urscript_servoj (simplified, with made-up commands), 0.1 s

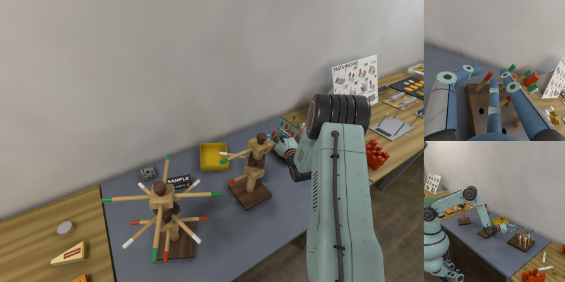R joints 45 53 106 -23 -71 97, 524 -442 128, 91 -40 -12, -39 -92 8, 31, tips 0 -34 146, 14 13 156, -15 8 156. Torso joints 273. Base. Head -29 42. Camera 46 170 730, 65 -35 -67, -48 -88 0
servoj([0.7873, 0.9262, 1.8420, -0.4018, -1.2315, 1.6928])
rq_move(200)
set_thumb([0.000, -0.034, 0.146])
set_index([0.014, 0.013, 0.156])
set_middle([-0.015, 0.008, 0.156])
set_torso([0.273])
set_base([0.000, 0.000, 0.0000])
set_head([-0.4986, 0.7376])

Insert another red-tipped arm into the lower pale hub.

servoj([0.7870, 0.9383, 1.8283, -0.4017, -1.2289, 1.6930])
rq_move(201)
set_thumb([0.000, -0.033, 0.146])
set_middle([-0.014, 0.008, 0.156])
set_base([0.000, 0.000, -0.0006])
set_head([-0.4960, 0.7381])
